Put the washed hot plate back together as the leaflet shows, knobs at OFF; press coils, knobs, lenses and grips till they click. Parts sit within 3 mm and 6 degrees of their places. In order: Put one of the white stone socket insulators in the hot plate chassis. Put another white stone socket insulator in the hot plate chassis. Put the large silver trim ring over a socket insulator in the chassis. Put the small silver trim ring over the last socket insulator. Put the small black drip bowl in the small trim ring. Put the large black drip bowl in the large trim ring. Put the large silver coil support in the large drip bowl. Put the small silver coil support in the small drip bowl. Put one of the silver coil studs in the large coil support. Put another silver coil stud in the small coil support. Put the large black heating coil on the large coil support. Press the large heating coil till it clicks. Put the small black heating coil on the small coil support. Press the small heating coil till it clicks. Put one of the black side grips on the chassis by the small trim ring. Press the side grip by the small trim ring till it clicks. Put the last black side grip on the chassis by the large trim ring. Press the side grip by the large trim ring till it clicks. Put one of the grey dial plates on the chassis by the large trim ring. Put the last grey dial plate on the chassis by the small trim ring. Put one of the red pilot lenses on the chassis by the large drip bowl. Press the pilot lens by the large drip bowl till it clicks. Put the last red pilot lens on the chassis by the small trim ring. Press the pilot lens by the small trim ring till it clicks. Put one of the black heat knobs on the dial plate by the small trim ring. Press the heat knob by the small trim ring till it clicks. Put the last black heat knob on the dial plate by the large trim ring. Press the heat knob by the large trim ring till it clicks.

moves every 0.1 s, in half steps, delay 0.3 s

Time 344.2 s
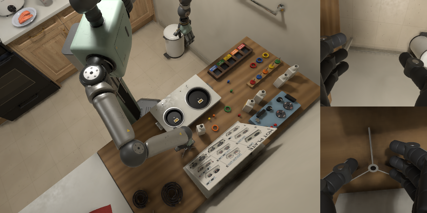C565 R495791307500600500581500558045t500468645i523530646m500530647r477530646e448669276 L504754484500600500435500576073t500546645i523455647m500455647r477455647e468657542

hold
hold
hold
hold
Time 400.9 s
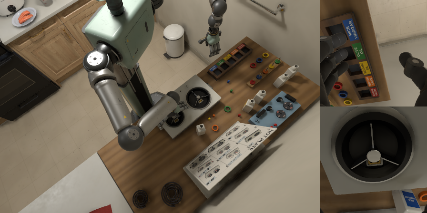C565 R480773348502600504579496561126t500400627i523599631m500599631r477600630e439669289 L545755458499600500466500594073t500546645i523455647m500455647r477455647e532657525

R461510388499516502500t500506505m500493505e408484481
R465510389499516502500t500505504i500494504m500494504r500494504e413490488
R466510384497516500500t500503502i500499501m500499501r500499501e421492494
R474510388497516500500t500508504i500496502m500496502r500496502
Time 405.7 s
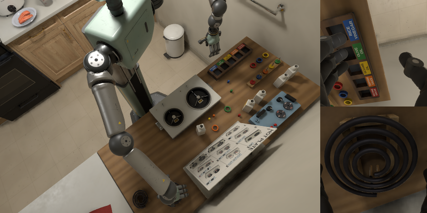C565 R475791239502600500598498521126t500417641i523582642m500582643r477581642e432678288 L545754458500600500466500594073t500546645i523455647m500455647r477455647e531657525

Rt500504502i500497502m500494502r500497502
Ri500498502m500499501r500497502
Rt500497498i500495501
Rm500501500r500496502
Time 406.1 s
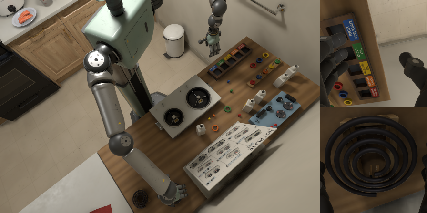C565 R475790239502600500598498521126t500422643i523575645m500575646r477578644e432678288 L545754458500600500466500594073t500546645i523455647m500455647r477455647e531657525

Rt500497499i500495500r500496501
Ri500495500
Ri500495500r500495501
Ri500495500r500494500
Ri500495500
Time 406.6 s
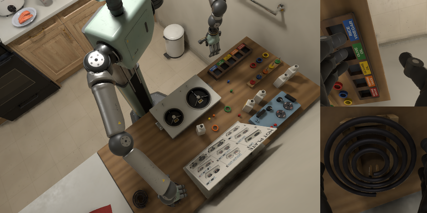C565 R475790239502600500598498521126t500419642i523569647m500576646r477573646e432678288 L545754458500600500466500594073t500546645i523455647m500455647r477455647e531657525

Ri500501500r500496500
Ri500501500r500495500
Rr500495500
Rt500509504i500498500m500497501r500499500
Rt500516506i500494501m500493502r500498501
Rt500521508i500492502m500491503r500494502
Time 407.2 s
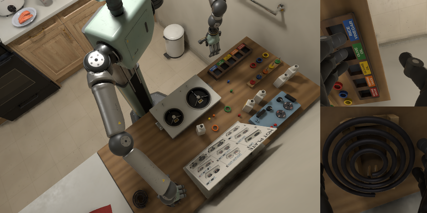C565 R475791239502600500598498521126t500418642i523566646m500576646r477565647e432678288 L545754458500600500466500594073t500546645i523455647m500455647r477455647e531657525

Rt500520507i500490502m500491503r500489502
Ri500489503r500488503
Ri500489502
hold
hold
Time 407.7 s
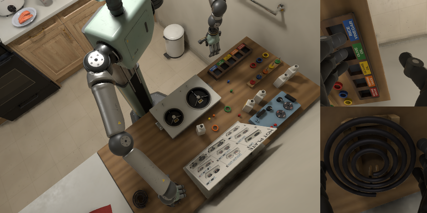C565 R475790239502600500598498521126t500422644i523565647m500572647r477565647e432678288 L545754458500600500466500594073t500546645i523455647m500455647r477455647e532657525

R499474502
R499446502
R498410503
R494388513501498498500
R490400551501494498500
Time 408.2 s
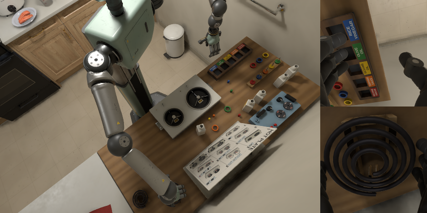C565 R476787239502600500598498521126t500422644i523565647m500572647r477565647e431676288 L545754458500600500466500594073t500546645i523455647m500455647r477455647e532657525

R484438592502492501500
R482468616499490502500t500517506i500489502
R482488623500490500500
R481496630502490501500
